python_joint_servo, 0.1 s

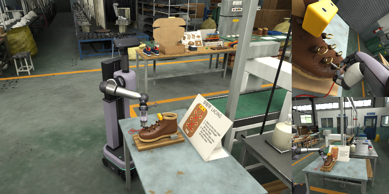R joints 126 52 50 91 -102 -75 88, 566 -302 118, -3 7 -100, 63 -77 -7, 2, tips 14 29 90, 15 50 91, 6 36 62, -8 34 55. Torso joints 677. Base. Camera 1423 -1221 968, -61 66 -44, 74 68 -1
arm.servo_j([2.191, 0.906, 0.866, 1.590, -1.786, -1.303, 1.540])
arm.gripper.move(0.002)
arm.move_thumb(0.014, 0.029, 0.090)
arm.move_index(0.015, 0.050, 0.091)
arm.move_middle(0.006, 0.036, 0.062)
arm.move_ring(-0.008, 0.034, 0.055)
torso.move(0.677)
base.move(0.000, 0.000, 0.000)

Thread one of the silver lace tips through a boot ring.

arm.servo_j([2.191, 0.905, 0.865, 1.588, -1.786, -1.304, 1.538])
arm.gripper.move(0.006)
arm.move_thumb(0.015, 0.026, 0.090)
arm.move_index(0.015, 0.052, 0.091)
arm.move_middle(0.006, 0.037, 0.062)
